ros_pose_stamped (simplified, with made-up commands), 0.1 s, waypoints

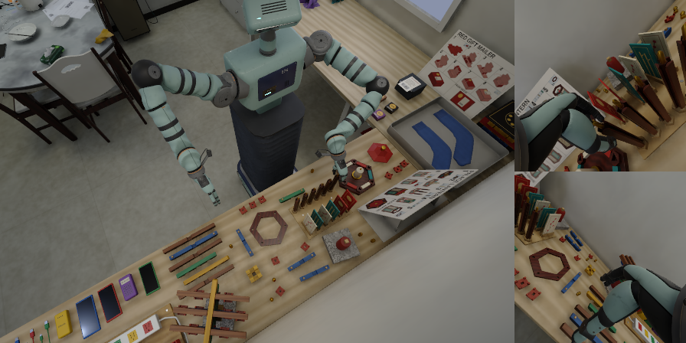R 314 -460 1079, 0 0 -100, 100 0 0, 81, tips 13 -10 103, 18 89 104, 3 90 105. L 488 78 946, -1 0 -100, -100 1 1, 18, tips 12 -18 105, 13 -61 105, 5 -37 63. Base. Camera 765 -464 2052, -40 19 -90, 51 86 -4
right_pose: {position: {x: 0.3144, y: -0.4605, z: 1.0791}, orientation: {x: -0.707, y: -0.707, z: 0.001, w: 0.002}}
right_gripper: {position: 0.0806}
right_thumb: {thumb_x: 0.0126, thumb_y: -0.0103, thumb_z: 0.1033}
right_index: {index_x: 0.0178, index_y: 0.0890, index_z: 0.1043}
right_middle: {middle_x: 0.0034, middle_y: 0.0896, middle_z: 0.1053}
left_pose: {position: {x: 0.4883, y: 0.0776, z: 0.9465}, orientation: {x: 0.704, y: -0.711, z: -0.002, w: 0.001}}
left_gripper: {position: 0.0182}
left_thumb: {thumb_x: 0.0123, thumb_y: -0.0179, thumb_z: 0.1049}
left_index: {index_x: 0.0128, index_y: -0.0607, index_z: 0.1051}
left_middle: {middle_x: 0.0051, middle_y: -0.0367, middle_z: 0.0626}
base: {forward: 0.0000, left: 0.0000, turn_left: 0.000}

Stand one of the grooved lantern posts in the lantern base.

right_pose: {position: {x: 0.3145, y: -0.4606, z: 1.0788}, orientation: {x: -0.707, y: -0.707, z: 0.001, w: 0.001}}
left_pose: {position: {x: 0.4881, y: 0.0776, z: 0.9476}, orientation: {x: 0.707, y: -0.708, z: -0.001, w: 0.001}}
left_gripper: {position: 0.0094}
left_thumb: {thumb_x: 0.0123, thumb_y: -0.0249, thumb_z: 0.1039}
left_index: {index_x: 0.0128, index_y: -0.0565, index_z: 0.1051}
left_middle: {middle_x: 0.0057, middle_y: -0.0368, middle_z: 0.0623}
base: {forward: -0.0001, left: 0.0001, turn_left: 0.000}
